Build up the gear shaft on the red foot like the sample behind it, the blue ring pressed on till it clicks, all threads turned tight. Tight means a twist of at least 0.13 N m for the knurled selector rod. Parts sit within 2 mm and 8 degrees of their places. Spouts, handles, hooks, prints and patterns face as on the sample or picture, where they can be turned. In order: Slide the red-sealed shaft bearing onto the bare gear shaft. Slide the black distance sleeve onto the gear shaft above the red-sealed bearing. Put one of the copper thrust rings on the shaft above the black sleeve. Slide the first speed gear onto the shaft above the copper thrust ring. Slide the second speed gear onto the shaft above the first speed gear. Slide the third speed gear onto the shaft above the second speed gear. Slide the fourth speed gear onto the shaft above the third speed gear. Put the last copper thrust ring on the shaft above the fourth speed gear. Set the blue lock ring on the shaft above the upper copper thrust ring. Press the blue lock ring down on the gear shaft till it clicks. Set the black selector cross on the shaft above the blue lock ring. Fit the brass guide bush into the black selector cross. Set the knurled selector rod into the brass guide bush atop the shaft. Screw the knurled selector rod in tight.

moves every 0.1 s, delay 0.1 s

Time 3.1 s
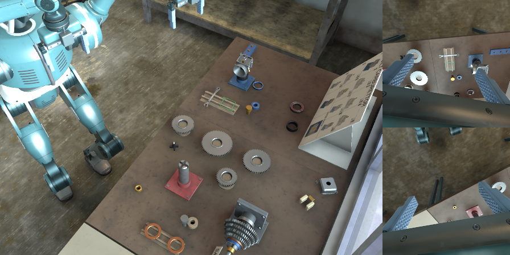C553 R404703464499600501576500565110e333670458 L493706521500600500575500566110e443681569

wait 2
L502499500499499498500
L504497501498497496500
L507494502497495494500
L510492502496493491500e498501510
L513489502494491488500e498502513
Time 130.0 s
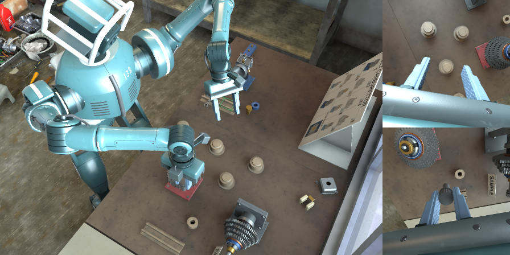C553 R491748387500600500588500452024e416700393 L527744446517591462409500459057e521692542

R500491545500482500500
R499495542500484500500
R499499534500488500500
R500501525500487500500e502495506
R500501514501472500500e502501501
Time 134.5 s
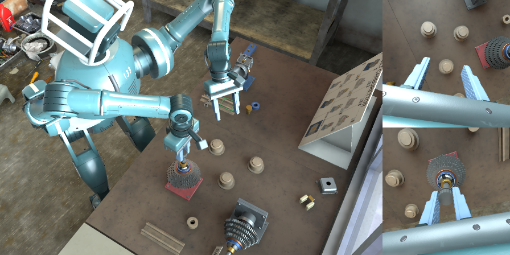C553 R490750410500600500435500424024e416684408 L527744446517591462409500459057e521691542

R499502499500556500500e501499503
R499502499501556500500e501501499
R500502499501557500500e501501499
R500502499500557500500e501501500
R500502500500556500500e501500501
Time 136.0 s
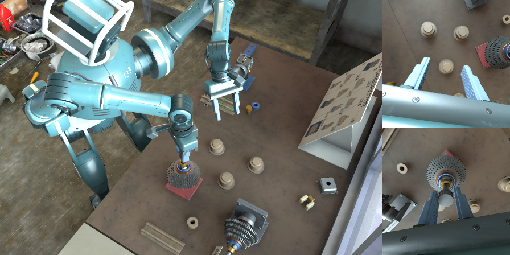C553 R490751410500600500445500583032e416682414 L527744446517591462409500459057e521692542

R501498500500443500500
R501499500500443500500
R500499499500444500500
R500499500500444500500
R500500500500443500500
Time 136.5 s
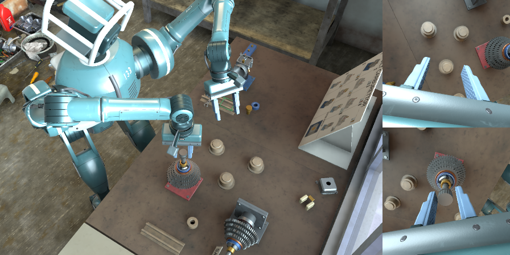C553 R490750410500600500400500494034e416688404 L527744446517591462409500459057e521692542

R500500500499443500500e501510489
R500500500499444500500
R500500501500444500500
R500500500500444501500
R500500499499443500500
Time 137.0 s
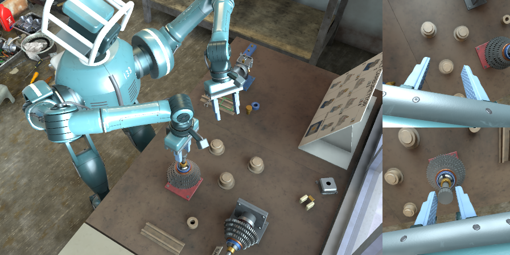C553 R490750410500600500455500411034e416694397 L527744446517591462409500459057e521692542

R500500500499443500500e501509493
R500500500500444500500
R500500500500444501500
R500500500500444500500
R500500500500443500500
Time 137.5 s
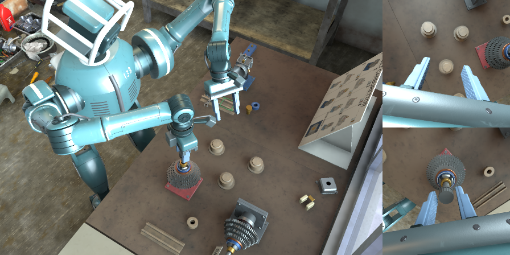C553 R490750410500600500554500416034e417700393 L527744446517591462409500459057e521692542

R500501500499443500500e502508496
R501501500499443500500
R500500501500444500500
R500500500500444501500
R500500500499443501500
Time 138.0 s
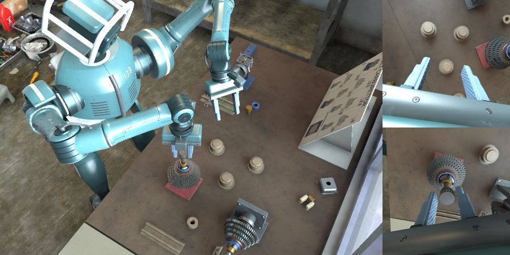C553 R490750410500600500600500504034e419706390 L527744446517591462409500459057e521692542

R500500500499443500500
R500500500500444500500e501506497
R500500500500444500500
R500500500499443500500
R500500500499447500500
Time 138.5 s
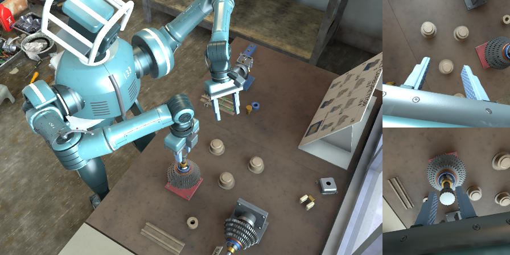C553 R490750410500600500546500589034e420710389 L527744446517591462409500459057e521691542

R500500500500467500500
R500500500500488500500
hold
hold
R500500500500500501485
hold
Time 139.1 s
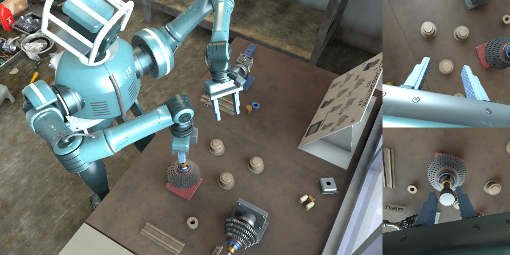C553 R490750410500600500508500600034e421713388 L527744446517591462409500459057e521691542

R500500500500500500500
hold
R500500500500504500500
R500501500500523500500
R500501500500544500500
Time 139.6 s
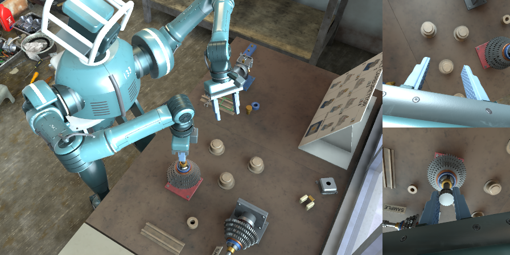C553 R490750410500600500510500600024e421712388 L527744446517591462409500459057e521691542

R500501500500554500500e496492502
R500502500500556500500
R500502499500556500500
R500502499500556500500
R500502499500556500500e496490503
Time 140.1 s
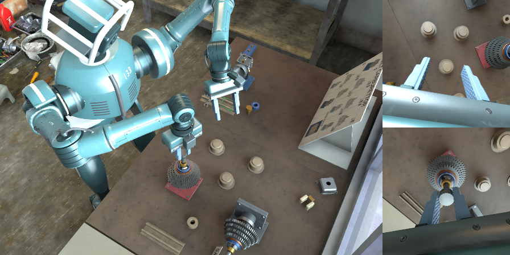C553 R490750410500600500585500552024e420709389 L527744446517591462409500459057e521692542

R499502499500556500500
R499502499500556500500
R499502499500556500500
R500502499500557500500e497489506
R499502499500557500500
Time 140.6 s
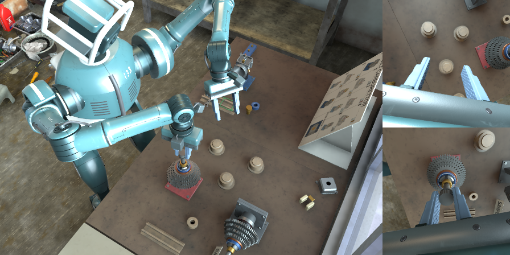C553 R490750410500600500589500454024e418704391 L527744446517591462409500459057e521691542

R499502499500556501500
R499502499500556501500
R500502499500556501500
R499502500500556501500e498486509
R499502500500556500500
